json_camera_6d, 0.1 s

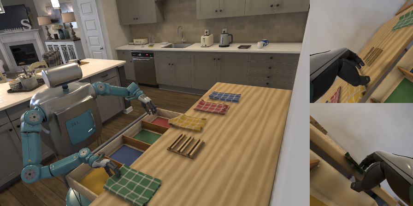R -203 385 1032, 65 75 -11, 49 -53 -70, 55, tips 15 11 124, 21 80 125, 4 82 125. L -23 66 1327, 42 89 18, -58 11 81, 36, tips 15 -22 124, 21 -72 125, 4 -72 125. Base. Camera 1616, -11 -90 -43
{"right": {"position": [-0.203, 0.385, 1.032], "rotation": [0.578, -0.403, 0.710, 0.487, -0.527, -0.696], "gripper": 0.055, "thumb": [0.015, 0.011, 0.124], "index": [0.021, 0.080, 0.125], "middle": [0.004, 0.082, 0.125]}, "left": {"position": [-0.023, 0.066, 1.327], "rotation": [-0.701, 0.441, -0.561, -0.578, 0.110, 0.809], "gripper": 0.036, "thumb": [0.015, -0.022, 0.124], "index": [0.021, -0.072, 0.125], "middle": [0.004, -0.072, 0.125]}, "base": [0.000, 0.000, 0.000]}

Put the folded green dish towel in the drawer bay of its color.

{"right": {"position": [-0.202, 0.382, 1.031], "rotation": [0.578, -0.404, 0.709, 0.487, -0.527, -0.697], "gripper": 0.047, "thumb": [0.015, 0.015, 0.124], "index": [0.021, 0.075, 0.125], "middle": [0.004, 0.077, 0.125]}, "left": {"position": [-0.023, 0.066, 1.327], "rotation": [-0.701, 0.440, -0.561, -0.578, 0.110, 0.809], "gripper": 0.036, "thumb": [0.015, -0.021, 0.124], "index": [0.022, -0.072, 0.125], "middle": [0.004, -0.072, 0.125]}, "base": [0.000, 0.000, 0.000]}
